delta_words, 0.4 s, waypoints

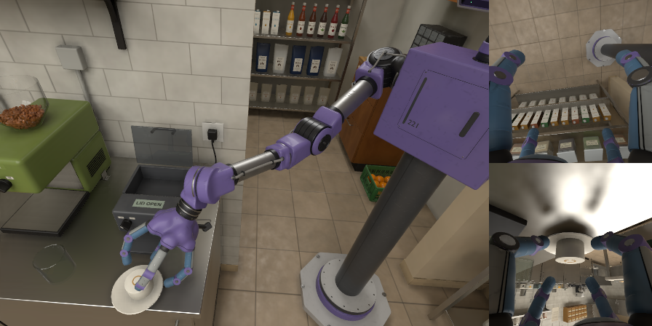R -213 639 337, -52 74 -42, 3 -47 -88, 97, tips 0 -62 179, 60 1 179, 0 55 179, -55 0 179. L 609 277 235, 0 100 0, -56 0 83, 195, tips 0 110 179, 110 0 179, 0 -110 179, -110 0 179. Camera 710, 3 63 77, 100 -5 0

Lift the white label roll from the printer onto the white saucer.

R right 35 up 58 away 27 open 23t500492500i510499500m500514500r486500500 L right 0
